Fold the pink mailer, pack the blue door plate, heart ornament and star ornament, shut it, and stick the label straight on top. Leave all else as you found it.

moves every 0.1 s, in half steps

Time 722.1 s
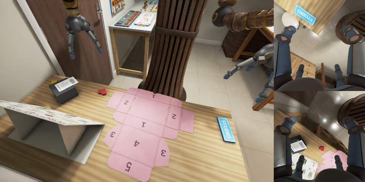C547 R421595431500600500593500463195t500390679i609500679m500609679r391500679e429520535 L634597356500600500407500537195t500610679i610500679m500390679r390500679e626558455

R503498501 L503500501
Rt500509504i495500502m500495502r505500502
Rt500544512i477502509m500477509r523501509
Rt500583508i450504512m499450512r550502512
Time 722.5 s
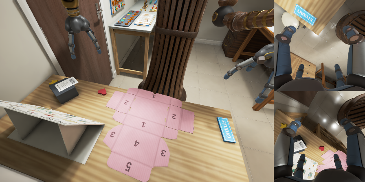C547 R421595431500600500593500463159t500419689i597501685m500597684r403501684e429520535 L634597356500600500407500537195t500610679i610500679m500390679r390500679e626558455

Rt500607487i440505509m499440509r560503509
Rt500590472i445503502m499445502r555503502
Rt500551475i468502499m500468499r532502499
Ri491501500m500492500r508501500
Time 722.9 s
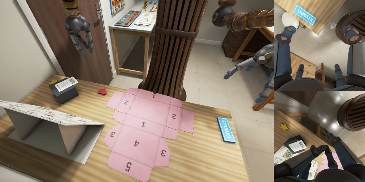C547 R421595431500600500593500463000t500522665i538505690m499538690r462504690e429520535 L634597356500600500407500537195t500610679i610500679m500390679r390500679e626558455

Rt500506495i499500499m500499499r501500499
Rt500495503i494498490m500493490r506498490
Rt500491506i490496469m501485468r510497469
Rt500478514i498495449m501496450r502497449
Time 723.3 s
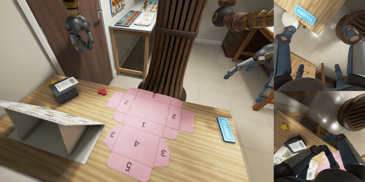C547 R421595431500600500593500463000t500520666i528503678m499529679r472502678e429520535 L634597356500600500407500537195t500610679i610500679m500390679r390500679e626558455

Ri506497455m501503456r494498455
Rt500482512m501496466r495499475
Rt500492504i505500495m500505492r495500495
Rt500496502i503500497m500504496r497500497
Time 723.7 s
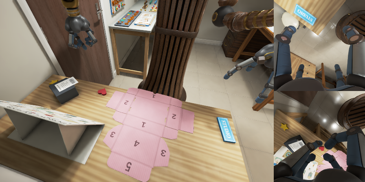C547 R421595431500600500593500463011t500501677i533500635m500532636r468500635e429520535 L634597356500600500407500537195t500610679i610500679m500390679r390500679e626558455

Rm500503496
B496504505
B486512517
B475521531
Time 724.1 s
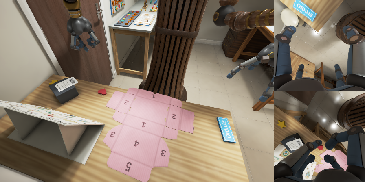C547 R427596428501600500594499466015t500500678i535500632m500534632r466500632e432520534 L643597359501600500406501534195t500610679i610500679m500390679r390500679e630558457

B470525538
B472524534
B482516522
hold
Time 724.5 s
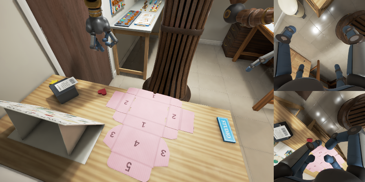C547 R450594423499600500597501474015t500500678i535500632m500534632r466500632e444520527 L671597373499600500403499526195t500610679i610500679m500390679r390500679e648558470

hold
hold
hold
hold
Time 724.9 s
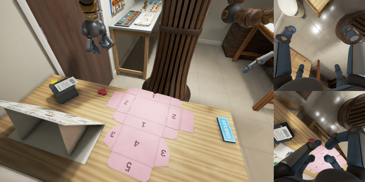C547 R445597421501600501597499474015t500500678i535500632m500534632r466500632e443520526 L666597371501600500404501526195t500610679i610500679m500390679r390500679e648558469

hold
hold
hold
hold
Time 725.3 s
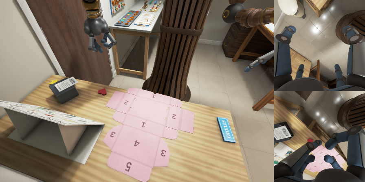C547 R448595422500600500597500474015t500500678i535500632m500534632r466500632e443520526 L669597373500600500403500526195t500610679i610500679m500390679r390500679e648558470

hold
R501496493499502498500 L468484476495502512500t500495500i495500500m500505500r505500500
R507490487496506497500 L437468451487506522500t500489500i489500500m500511500r511500500
R510488484494506496500 L425462441484508526500t500489500i488500500m500512500r512500500
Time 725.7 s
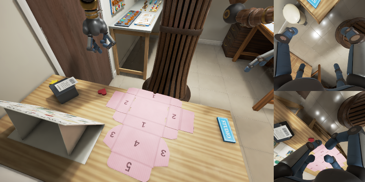C547 R447595420501600499596498472015t500500678i535500632m500534632r466500632e444521525 L661594367492600496404494528188t500604679i604500679m500396679r396500679e648558466

R510490484495506496500 L424464442485506528500t500491500i489500500m500511500r511500500
R505490484496506497500 L423462441484506531500t500494500i489500500m500511500r511500500
R505490484496506497500 L423464441484508531500t500495500i489500500m500511500r511500500
R507490483495506496500 L422464439483508529500t500494500i489500500m500511500r511500500
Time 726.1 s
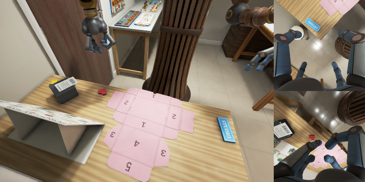C547 R449593416504600496594494467015t500500678i535500632m500534632r466500632e444522524 L641585351469594485410476535160t500593679i588500679m500412679r412500679e647556459

R507490483494506496500 L423464441483506529500t500493500i489500500m500511500r511500500
R507490483495506498500 L423462441483506529500t500492500i489500500m500511500r511500500
R507490483496506497500 L422464439482506527500t500492500i489500500m500511500r511500500
R507490483495506496500 L421466437482506527500t500491500i488500500m500512500r512500500
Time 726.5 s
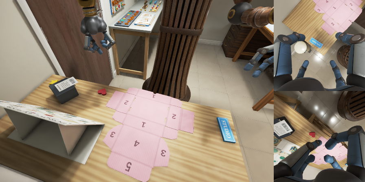C547 R450591411507599492593491463015t500500678i535500632m500534632r466500632e445523522 L623577337451584477417464543137t500583679i574500679m500426679r426500679e646554452

R505490484495506496500 L420470435482504527500t500491500i488500500m500512500r512500500
R508490485496506497500 L422468434481504525500t500491500i488500500m500512500r512500500
R508490485495506498500 L423468433481504525500t500491500i488500500m500512500r512500500
R507490483495506498500 L424468438481504528500t500490500i488500500m500512500r512500500
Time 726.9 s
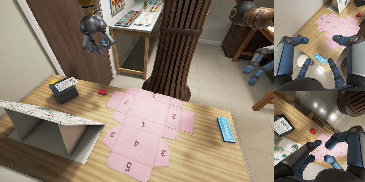C547 R451589407509599489590487459015t500500678i535500632m500534632r466500632e446524520 L604570322436570469426455551111t500571679i560500679m500440679r440500679e644551445

R505490484495506496500 L425466441481504528500t500488500i487500500m500512500r512500500
R508490485495506496500 L428462451480504526500t500488500i487500500m500513500r513500500
R508490485495506496500 L434458464481504528500t500488500i487500500m500513500r513500500
R507490483496506497500 L450448494484510531500t500487500i487500500m500513500r513500500
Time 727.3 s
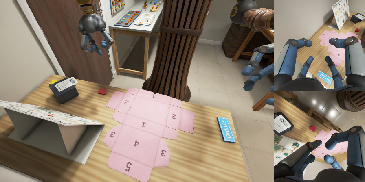C547 R452587403511598485588483456015t500500678i535500632m500534632r466500632e447525519 L588561313422552464439448560080t500555679i544500679m500456679r456500679e641549440

R507490483495506498500 L465436520487516531500t500487500i494500500m500506500r506500500
R508490485494506496500 L473428534487520531500t500487500i494500500m500506500r506500500
R508488485495506496500 L475424540488520533500t500494499i498500499m500502499r502500499
R507488483496506497500 L473422540490520534500t500494497i487500495m500513495r513500495
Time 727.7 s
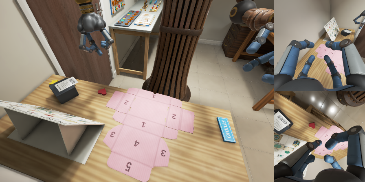C547 R453585399513597482585479452015t500500678i535500632m500534632r466500632e448526517 L581544320408529472460442571060t500542679i537500679m500462679r463500679e640549441

R506490481496506497500 L471422540490520534500t500497500i499500500m500501500r501500500
R506492481494506496500 L470420538488520533500t500497501m500499501r499500501
R507490483494506496500 L472422537489520532500t500498501i505500502
R508490485496506497500 L481440541489522528500t500496498i495500498m500505498r505500498
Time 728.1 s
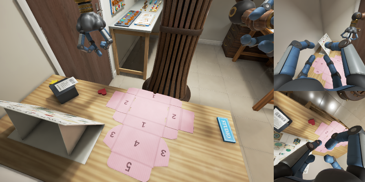C547 R453584395515596478583476450015t500500678i535500632m500534632r466500632e449526515 L575529327402508483481441579055t500538679i536500679m500464679r464500679e639549440

R508490485496506497500 L494462546490526521500t500498500i501500500m500499500r499500500
R507490483494506496500 L514492554492530506500
R509490482494506496500 L528514564495534494500
R509490482496506497500 L534528575494536488500
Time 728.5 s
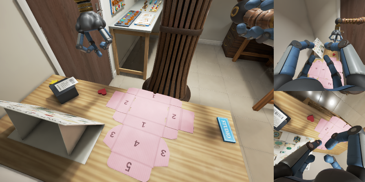C547 R455582391516595474580472447015t500500678i535500632m500534632r466500632e450527513 L576526339400502503502445584053t500537679i536500679m500464678r464500678e640548438

R507490483496506497500 L535532578494538488500
R505490484495506496500 L535534581494538488500
R506490486495506496500 L535532577493538486500e526494489
R507492487496504497500 L528526564496532488500e535494489
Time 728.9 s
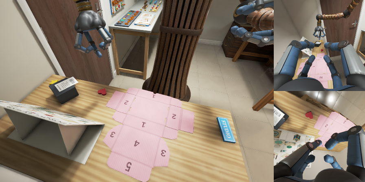C547 R456581387518594471576468444015t500500678i535500632m500534632r466500632e451528511 L583533356405512529519449584053t500537679i537500679m500464678r464500678e644548438

R506492490496502497500 L524518546498524492500e542494490
R505494493496502497500 L518516540496522493500e551494490
R505494493 L520516539496520493500e556492492
R504494491499504498500 L519516542497520495500e559490492
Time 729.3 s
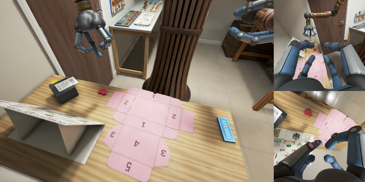C547 R456579384519593469575466443015t500500678i535500632m500534632r466500632e451528510 L588538367413519545530449581053t500537679i537500679m500464678r464500678e654547438

R504492491498504496500 L520516544497522495500e563486491
R504494491498504496500 L520516544498522492500e562484489
R504494491498504496500 L522518547498524492500e563480488
R505492488496504497500 L523520554496526493500e567476486
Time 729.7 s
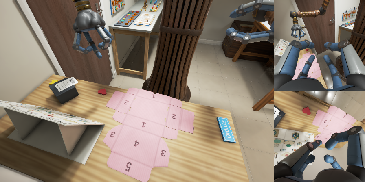C547 R457578382521592467572463441015t500500678i535500632m500534632r466500632e451528508 L592542378423524558541449576053t500537679i537500679m500464678r464500678e667545437

R507492487496504497500 L526522556495528491500e571472484
R506492486497504495500 L539526559492530488500e578464481
R505490484497504495500 L552530559488532486500e586454479
R507488483495506496500 L570534554486532482500e593446480
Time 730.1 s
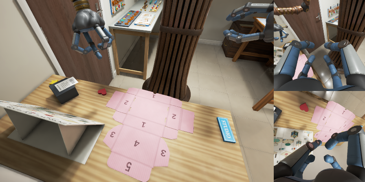C547 R458577378523591465569459440015t500500678i535500632m500534632r466500632e452528506 L601549391440535572552449569053t500537679i537500679m500464678r464500678e684538435

R507490483495506496500 L582536550483530480500e594440481
R505490484497506495500 L588536549483530480500e589440486
R505490484497504495500 L584534549484528481500e583436487
R505490484495504496500 L567530540482526482500e570434483
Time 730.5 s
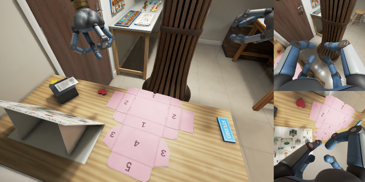C547 R459575373525589462565455438015t500500678i535500632m500534632r466500632e452528504 L620558401461551577559450563053t500537679i537500679m500464678r464500678e704527434

R505490484495506496500 L545522522478522484500e553434473
R505492484497506495500 L504508487470510490500e538432456
R505492484497506495500 L467498454464498496500e526424442
R503492483495506496500 L443494432463494498500e512418431
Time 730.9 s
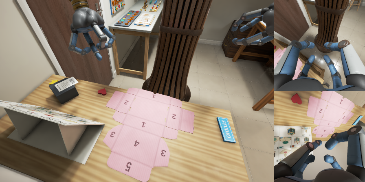C547 R460573369526587459560452436015t500500678i535500632m500534632r466500632e453528501 L619560396469569565559460570053t500536679i537500679m500463678r464500678e714512427

R503492485495506494500 L434494424462492501500e492440437
R504492487495504496500 L430494419463490503500e475470450
R504490487495504496500 L427494418463490503500e465486457
R504488487497504495500 L427494418463492503500e454504463
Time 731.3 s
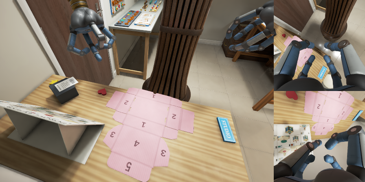C547 R461572365528585455556447436015t500500678i535500632m500534632r466500632e454529500 L604560377465583544555480581053t500536679i537500679m500463678r464500678e710503415

R506490486497506495500 L429494417465492502500
R506492486495506496500 L429494417463490503500
R506492486495504496500 L429494417462490501500
R506492486497504495500 L428494420462490499500
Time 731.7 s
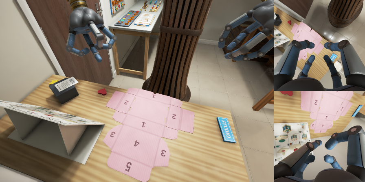C547 R462570362530583453552444435015t500500678i535500632m500534632r466500632e455529498 L591561361464590523551499586053t500536679i537500679m500463678r463500678e700502408

R505490484497506495500 L427494418459490499500e453486461
R505490484495506496500 L428496420459490499500e451484462
R507490483495506496500 L429496422459492499500e446490465
R505490484497506495500 L429494422459492499500e442492465
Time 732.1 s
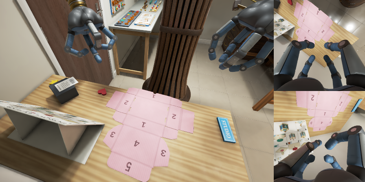C547 R463568357531580449546441434015t500500678i535500632m500534632r466500632e455529496 L573560340466593491546525585053t500536679i537500679m500463678r464500678e690499400

R505490484496506493500 L428494420461490498500e436494467
R505490484495504494500 L430496419461490498500e430494468
R508492485495504496500 L428496420459492499500e428498474
R508490485497506495500 L429496422458492497500e426502477
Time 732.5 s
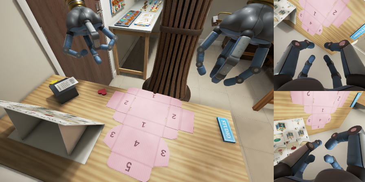C547 R464567353532578446541437434015t500500678i535500632m500534632r466500632e456529494 L558560321469588464543547577053t500536679i537500679m500463678r464500678e677497393

R508490485497506495500 L434496428461492498500e425504480
R504494491 L459496456475494499500
R504496498 L486496485
R504496503498500501500
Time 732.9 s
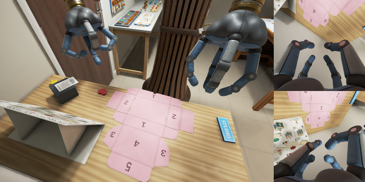C547 R464566351533577445538436434015t500500678i535500632m500534632r466500632e456529492 L551560312472582451541557571053t500536679i537500679m500463678r464500678e667497390

hold
hold
hold
R504498503 L502498504
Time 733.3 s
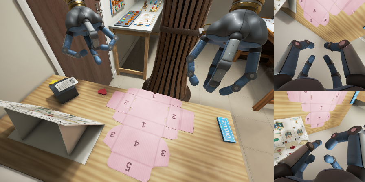C547 R465566351533576444538435434015t500500678i535500632m500534632r466500632e457529493 L551560313472582450541557571053t500536679i537500679m500463678r464500678e667497390

L504498503
R506496504
hold
hold
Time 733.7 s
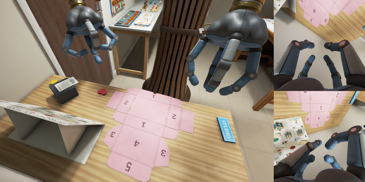C547 R465565351533576444538436434015t500500678i535500632m500534632r466500632e457530493 L551560313472582450541557571053t500536679i537500679m500463678r464500678e667498390

L504498503
R501500502
R501506502e494500492 L504506503e495506498
R503514501e494510492 L502516504e495516498
R504524503e498522492 L501524502e495526498
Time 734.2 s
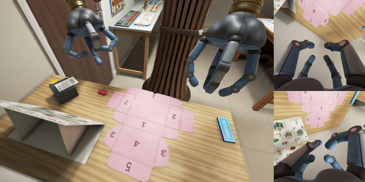C547 R465568351533576445539436434015t500500678i535500632m500534632r466500632e456531493 L551562313472582450541557571053t500536679i537500679m500463678r464500678e667499390

R504532503e500532491 L503532501e493534499
R501540502e501538493 L503542501e493542499
R501548502e501540493 L504548503e494546501
R503548501e503540492 L502548504e494546501
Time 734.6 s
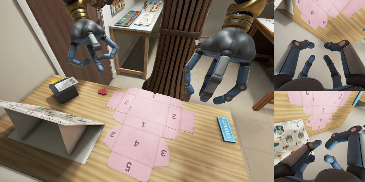C547 R465577351533576445538436434015t500500678i535500632m500534632r466500632e457539493 L551571313472582450541557571053t500536679i537500679m500463678r464500678e667508391

R504542503e501538493 L504542503e494544501
R504538503e498536492 L503538501e495540498
R501538502e498536492 L503538501e495540498
R501536502e498536492 L501538502e495538498
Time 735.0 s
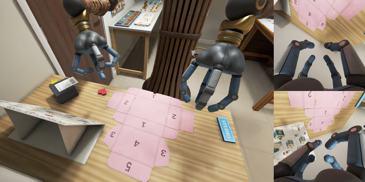C547 R465587351533576444538436434015t500500678i535500632m500534632r466500632e457549493 L551580313472582450541557571053t500536679i537500679m500463678r464500678e667517391

R503536501e498536492 L502538504e495540498
R504536503e498538492 L504536503e495540498
R504538503e498538492 L503540501e495542498
R501540502e501538493 L503542501e495542498
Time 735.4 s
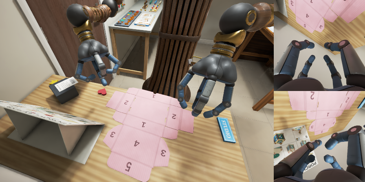C547 R465595351533576444538436434015t500500678i535500632m500534632r466500632e457557493 L551589313472582450541557571053t500536679i537500679m500463678r464500678e667526391

R501540502e500538491 L502540504e495540498
R504536503e498538492 L504536503e495540498
R504536503e498538492 L503536501e495540498
R501540502e498538492 L501540502e495542498
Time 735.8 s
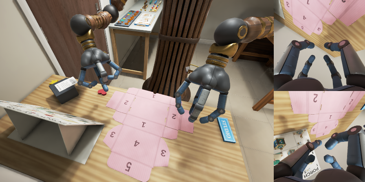C547 R465604351533576444538436434015t500500678i535500632m500534632r466500632e457567493 L551598313472582450541557571053t500536679i537500679m500463678r464500678e667535391

R501542502e498538492 L501540502e495542498
R503540501e498538492 L501540502e495542498
R503540501e501540493 L503540501e495542498
R504540503e501540493 L504542503e496542500
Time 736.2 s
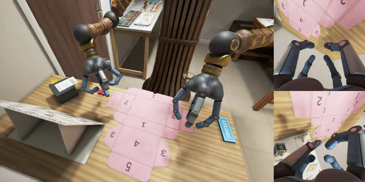C547 R465612351533576444538435434015t500500678i535500632m500534632r466500632e457576493 L551606313472582450541557571053t500536679i537500679m500463678r464500678e667545391

R504536503e499538494 L504538503e496540500
R501536502e498536492 L501536502e495540498
R501538502e498536492 L501538502e495540498
R503538501e499538494 L501538502e495540498
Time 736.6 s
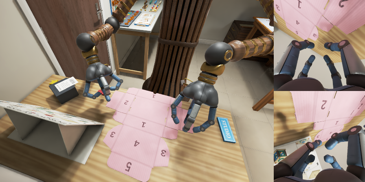C547 R465623351533576444538436434015t500500678i535500632m500534632r466500632e457585493 L551616313472582450541557571053t500536679i537500679m500463678r464500678e667553391

R503532501e496536493 L503534501e496538497
R503524501e494532492 L504524503e498532496
R502514504e496520493 L504514503e496522497
R502504504
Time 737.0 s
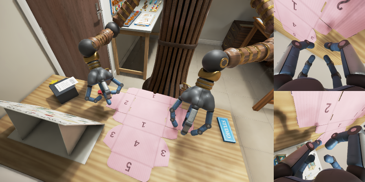C547 R465628351533576444538436434015t500500678i535500632m500534632r466500632e456592493 L551622313472582450541557571053t500536679i537500679m500463678r464500678e667560390

hold
L501500502
hold
R503500501
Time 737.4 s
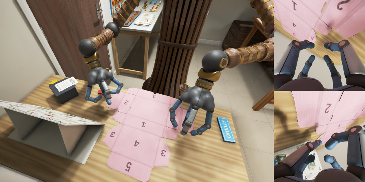C547 R465628351533576444538435434015t500500678i535500632m500534632r466500632e456592493 L551623313472582450541557571053t500536679i537500679m500463678r464500678e667560390

R503504501 L503504501
R507534501 L507534501
R511568499 L511568499e494530514
R509566500 L509570500e491530513
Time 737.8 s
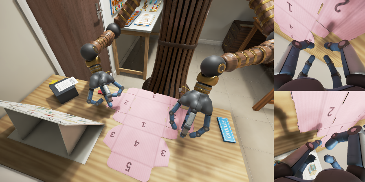C547 R466634351533576445539436434015t500500678i535500632m500534632r466500632e459594493 L552628313472582451541557571053t500536679i537500679m500463678r464500678e666564392

R505540502 L504550500e490522512
R502526504 L504534503e490514507
R502524504 L502522504
R506518504 L499514507
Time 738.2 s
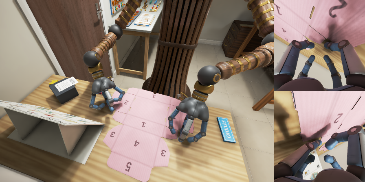C547 R466644351533576444538435434015t500500678i535500632m500534632r466500632e461596493 L553639312472582450541557571053t500536679i537500679m500463678r464500678e665567394

R514508506 L498506514
R520502517 L502500526
R525498528 L510498537
R526498543500498500500t500500501 L522498552498498501500t500501500
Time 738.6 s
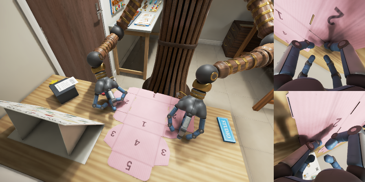C547 R469645353533576444538435434014t500501678i535500632m500534632r466500632e464599497 L552640316472582450541557571052t500536678i537500679m500463678r464500678e668570396

R528498555e518522540 L528500564e539520523
R530498559500496500500t500499501 L532500567500498500500e539516523
R529498557 L533500564502496499500t500503501e535518525
R525500550 L526502556e527516522
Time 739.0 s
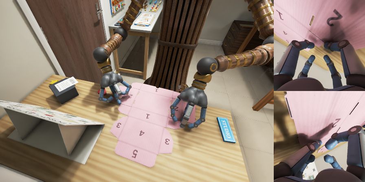C547 R476645366534576444540435435014t500500679i535500632m500534632r466500632e470606507 L559639331472582449539558572052t500535678i537500679m500463678r464500678e677574402

R517500538502498499500t500499500 L520502544e520512517
R512500523 L512500523t500503502e509506509
L505502509t500504502e501502502
L501502502e496500497
